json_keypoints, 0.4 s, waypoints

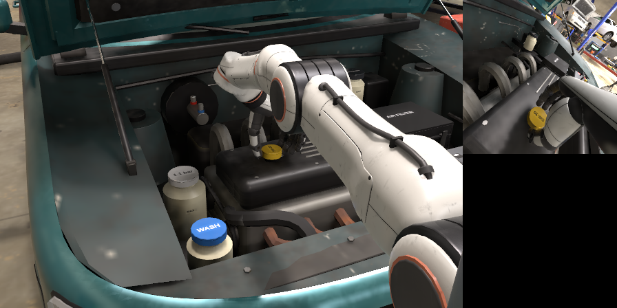R 881 -229 796, 10 -1 -100, 18 -98 3, 62, tips 21 25 176, 30 108 178, 6 108 178, -18 109 173, -40 111 155. Camera -123 292 1377, 82 -33 -47, -38 -92 -2
{"arm": {"points": [869.7, -227.5, 915.8, 874.1, -188.8, 795.2, 888.7, -269.1, 797.5], "thumb": [21.0, 24.9, 176.2], "index": [29.7, 107.5, 178.1], "middle": [6.0, 108.2, 177.7], "ring": [-17.6, 108.7, 172.8], "little": [-39.6, 110.9, 155.4]}}

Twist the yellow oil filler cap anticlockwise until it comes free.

{"arm": {"points": [870.2, -227.3, 915.9, 875.7, -195.1, 795.4, 888.0, -262.4, 797.4], "thumb": [21.1, 29.8, 176.2], "index": [29.7, 101.4, 178.1], "middle": [6.0, 102.0, 177.7], "ring": [-17.5, 102.7, 172.8], "little": [-39.4, 106.1, 155.4]}}
